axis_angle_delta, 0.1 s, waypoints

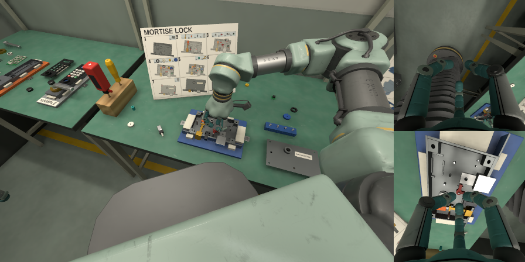R 416 -198 62, 1 1 -100, -63 78 1, 16, tips 0 -16 147, 14 8 147, -14 8 147. L 301 427 170, 0 0 -100, 94 33 0, 41, tips 0 21 147, 18 -11 147, -37 -22 146. Base. Camera 93 -20 539, 54 -17 -82, -29 -96 0

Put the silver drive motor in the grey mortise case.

right position: 0.0 0.1 0.3; rotation: -0.77 0.23 0.60 0.6; gripper: 2.0; thumb: 0.0 -0.4 0.0; index: 0.3 0.2 0.0; middle: -0.3 0.2 0.0
left position: 0.0 -0.1 0.0; rotation: 0.21 -0.18 -0.96 0.3; gripper: 4.1; thumb: 0.0 0.0 -0.1; index: 0.1 0.0 0.0; middle: 0.0 0.0 0.0
base: 0.0 0.0 0.0
